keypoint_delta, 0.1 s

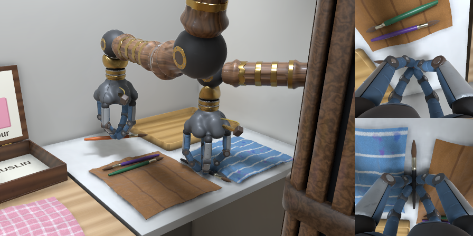R 97 498 1017, 0 100 0, -100 0 1, 20, tips 0 -20 179, 21 0 179, 1 20 179, -19 0 179. L -179 441 1117, -1 100 1, -40 0 -92, 5, tips 0 12 175, 13 5 176, -2 -13 176, -13 -4 176. Camera 516, 1 32 95, 100 -3 0

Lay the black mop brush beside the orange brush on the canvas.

R500502500481500500520500499t500523486i468499479m499471480r531501479 L526501466505499503497499495t500484489i472495479m501528479r528504479
